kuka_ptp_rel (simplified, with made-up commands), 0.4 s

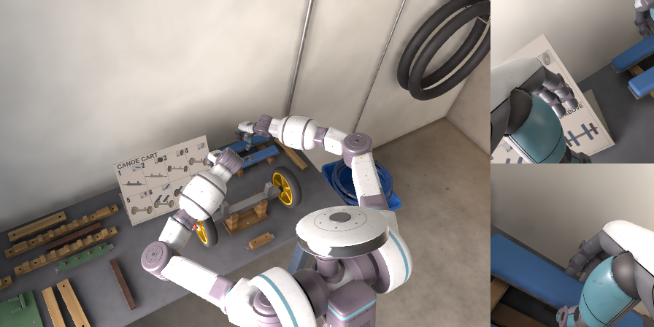R joints 108 36 -104 67 66 -44 46, 962 -257 69, -1 0 -100, 100 0 -1, 41, tips 21 28 153, 33 89 154, 9 89 154. L joints 86 27 -60 105 35 -94 60, 768 4 201, 1 0 -100, -100 -1 -1, 68, tips 21 -14 153, 34 -103 155, 9 -102 154. Torso joints 479. Base. Camera -267 619 1758, 51 -37 -77, -51 -86 8

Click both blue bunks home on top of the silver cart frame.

R: PTP_REL {A1 3.59, A2 4.12, A3 0.89, A4 6.13, A5 3.90, A6 -1.18, A7 -7.29}
R: GRIP(26.3)
L: PTP_REL {A1 -0.09, A2 -0.02, A3 -0.07, A4 0.03, A5 -0.06, A6 -0.01, A7 0.07}
L: GRIP(67.5)
